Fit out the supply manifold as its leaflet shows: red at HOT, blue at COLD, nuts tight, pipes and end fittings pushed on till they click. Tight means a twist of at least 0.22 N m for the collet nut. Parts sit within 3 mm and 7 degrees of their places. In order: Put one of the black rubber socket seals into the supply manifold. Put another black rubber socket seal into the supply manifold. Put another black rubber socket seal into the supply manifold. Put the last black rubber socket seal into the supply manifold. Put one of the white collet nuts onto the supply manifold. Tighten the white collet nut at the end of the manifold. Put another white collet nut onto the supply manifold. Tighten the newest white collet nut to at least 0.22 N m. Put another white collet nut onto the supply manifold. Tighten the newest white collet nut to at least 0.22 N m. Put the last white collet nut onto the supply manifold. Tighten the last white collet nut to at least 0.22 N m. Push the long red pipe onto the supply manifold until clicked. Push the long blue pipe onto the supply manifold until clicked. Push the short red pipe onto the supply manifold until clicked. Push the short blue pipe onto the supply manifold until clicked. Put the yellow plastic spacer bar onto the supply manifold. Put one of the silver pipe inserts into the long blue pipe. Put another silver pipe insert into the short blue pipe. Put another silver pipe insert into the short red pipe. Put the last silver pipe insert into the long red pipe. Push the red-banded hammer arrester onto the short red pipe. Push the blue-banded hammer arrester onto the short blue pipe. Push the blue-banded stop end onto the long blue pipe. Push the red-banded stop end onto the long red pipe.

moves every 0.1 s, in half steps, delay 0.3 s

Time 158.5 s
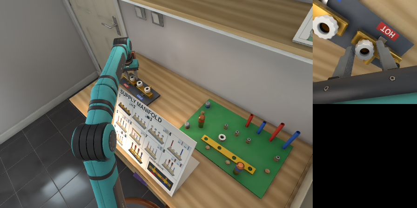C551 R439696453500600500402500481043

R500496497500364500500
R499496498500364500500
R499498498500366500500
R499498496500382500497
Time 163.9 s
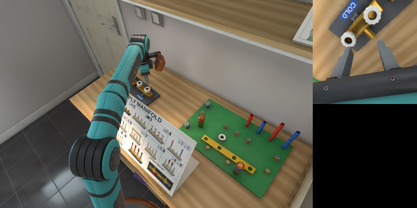C551 R469684432496600500478500598047

R605494418494460511500
R606496419494460510500
R605496418494462508500
R605496418492462509500
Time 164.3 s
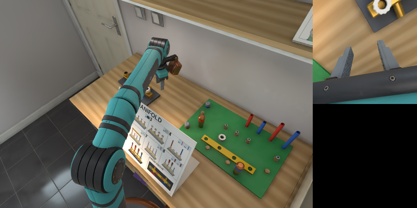C551 R485683420490599496458500591047

R604494415492462509500
R605496416491460508500
R603496414491460508500
R603496413490460507500
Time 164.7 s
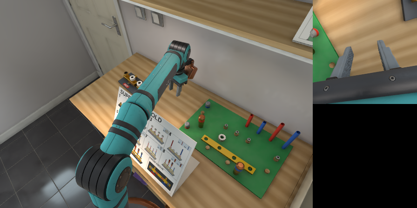C551 R504683406486598489438500578047

R600496408491462505500
R598498405494462502500
R593498400496462501500
R589498398497464499500
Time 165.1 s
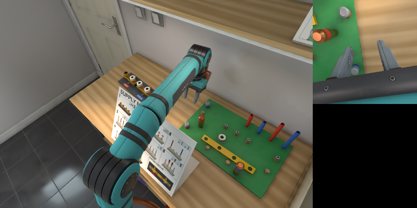C551 R522683391484597480421499561047

R585500393499470498500
R576506392499478498500
R565520398499486498500
R555534410499492498500
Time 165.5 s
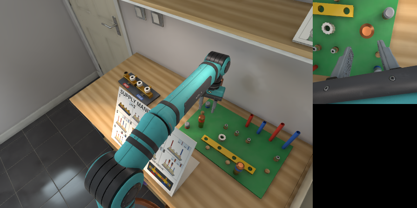C551 R539683373488596475409499541047

R541554432499496498500
R529566451
R516562473
R508548487
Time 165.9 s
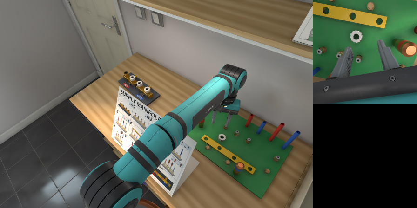C551 R550687356490596474406499534047

R501526496
hold
hold
hold
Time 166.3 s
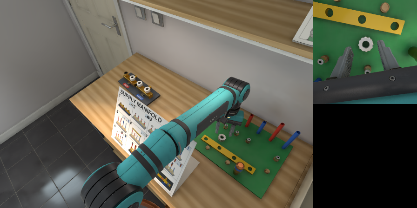C551 R554698351490596474406500533047

R499498498
hold
hold
R497498499
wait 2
R498516501
R498532501
R498544501
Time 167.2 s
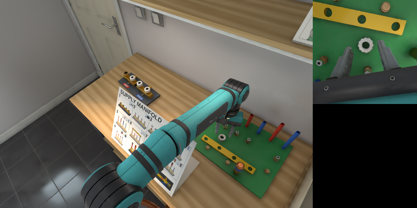C551 R553699351491596474406500533047

R499540498
R499528498
R499516498
hold
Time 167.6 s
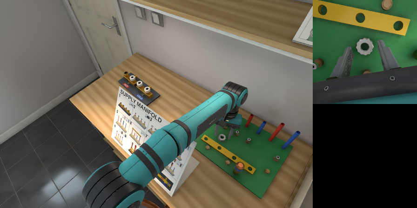C551 R553705351491596474406500533047

hold
hold
R499498498500500500492
hold
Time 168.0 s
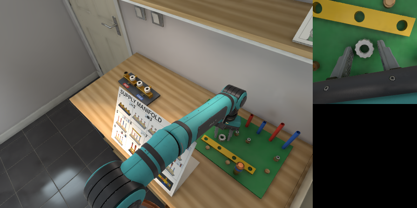C551 R553708351491596474406500533047

hold
hold
R497498499500500500486
hold
hold
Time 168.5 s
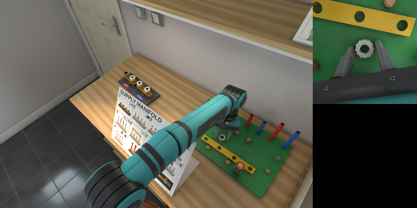C551 R553708351491596474406500533039

hold
hold
R499498498500500500490
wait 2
R497472499
R498444501500496500500
R495406504502488499500
R491390510500480500500
